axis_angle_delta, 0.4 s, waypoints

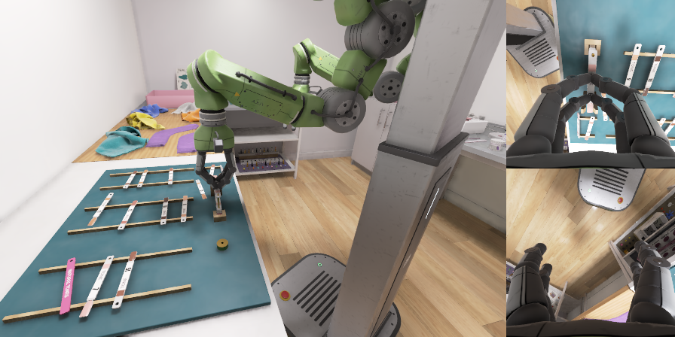R 332 -71 136, 0 0 -100, -28 96 0, 126, tips 18 -74 147, 18 74 147, -18 74 147, -18 -74 147. L 201 397 85, -1 0 -100, 45 90 0, 0, tips 19 6 145, 18 -6 146, -18 -7 146, -18 8 146. Base. Camera -243 660 370, 68 -59 -44, -65 -76 2

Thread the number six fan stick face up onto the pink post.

right position: 0.0 0.0 0.0
left position: 0.0 0.1 -3.0; rotation: 0.48 -0.88 0.06 0.1; gripper: 0.0; thumb: 0.0 -0.9 -0.5; index: 0.0 1.6 -0.8; middle: 0.0 1.6 -0.8; ring: 0.0 -1.7 -0.9
base: 0.0 0.0 0.0
